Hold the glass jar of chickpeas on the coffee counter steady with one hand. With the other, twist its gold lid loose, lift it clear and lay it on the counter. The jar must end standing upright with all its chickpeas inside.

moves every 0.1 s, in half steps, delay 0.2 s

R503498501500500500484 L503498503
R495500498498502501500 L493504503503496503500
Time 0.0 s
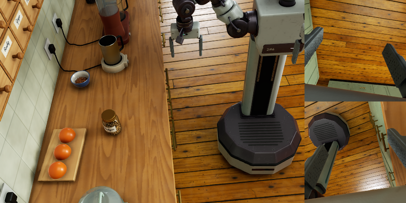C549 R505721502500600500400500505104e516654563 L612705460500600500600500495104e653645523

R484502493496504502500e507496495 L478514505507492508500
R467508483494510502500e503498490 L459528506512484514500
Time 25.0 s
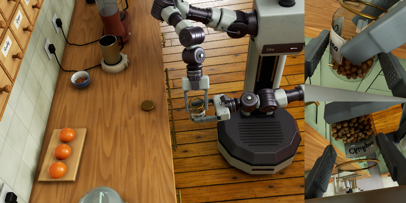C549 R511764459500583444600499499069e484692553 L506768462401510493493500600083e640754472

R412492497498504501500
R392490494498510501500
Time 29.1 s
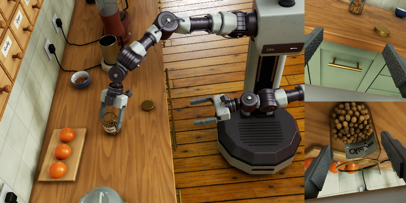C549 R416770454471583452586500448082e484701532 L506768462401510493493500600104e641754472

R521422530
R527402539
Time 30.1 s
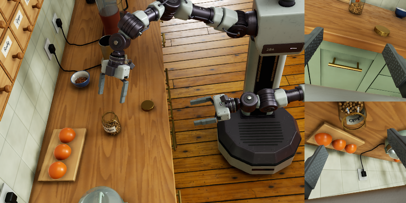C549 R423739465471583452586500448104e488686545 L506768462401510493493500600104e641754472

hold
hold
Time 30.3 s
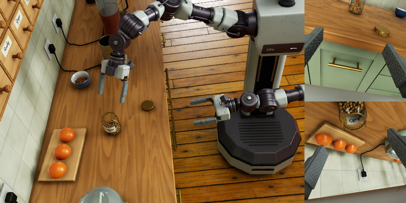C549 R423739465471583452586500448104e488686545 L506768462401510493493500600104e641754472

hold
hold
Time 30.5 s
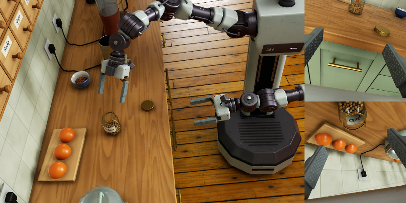C549 R423739465471583452586500448104e488685545 L506768462401510493493500600104e641754472

hold
hold
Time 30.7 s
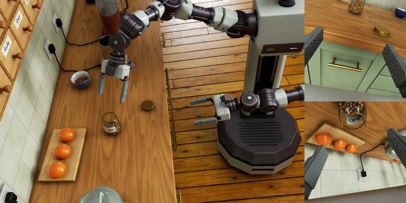C549 R423739465471583452586500448104e488685545 L506768462401510493493500600104e641754472

hold
hold
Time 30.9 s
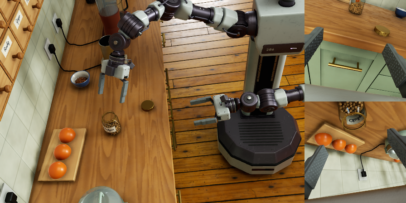C549 R423739465471583452586500448104e488685545 L506768462401510493493500600104e641754472

hold
hold
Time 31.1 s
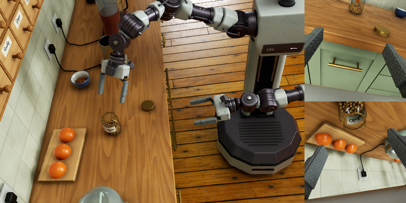C549 R423739465471583452586500448104e488685545 L506768462401510493493500600104e641754472

done
